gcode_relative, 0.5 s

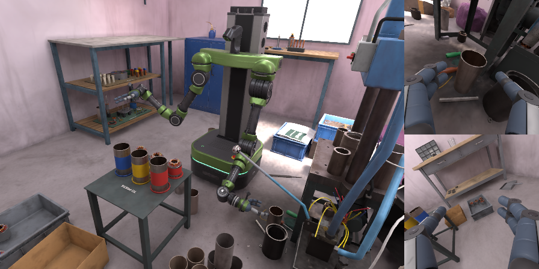R 480 -600 606, 99 -9 -14, -13 -94 -31, 95, tips 0 -57 146, 12 56 147, -12 56 147. L 413 445 165, -59 75 -30, 73 65 21, 89, tips 0 54 146, 12 -52 147, -12 -52 147. Base. Camera 1446 672 1119, -76 -48 -45, -55 83 4

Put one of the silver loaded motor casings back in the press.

T1 G91 G1 X0.0 Y0.0 Z0.0 A0.0 B0.0 C0.0 S95.6
T2 G91 G1 X-8.8 Y12.6 Z-18.1 A-0.3 B9.7 C-4.2 S89.2
